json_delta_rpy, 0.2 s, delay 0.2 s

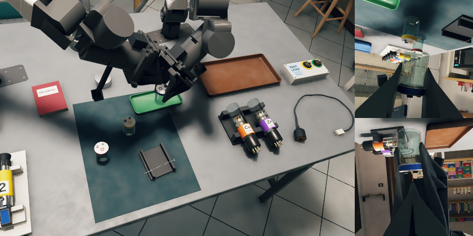R 378 59 168, 20 87 -46, -98 17 -10, 0. L 383 73 119, 9 -79 -61, 100 10 1, 31. Camera 742 -189 649, -43 40 -81, 51 85 15

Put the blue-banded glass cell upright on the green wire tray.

{"right": {"position": {"x": 0.7, "y": 0.6, "z": -2.6}, "rotation": {"roll": 0.3, "pitch": -0.4, "yaw": 0.1}}, "left": {"position": {"x": 0.0, "y": 0.3, "z": -0.2}, "rotation": {"roll": 0.2, "pitch": 0.0, "yaw": 0.1}, "grip": 0.37}}
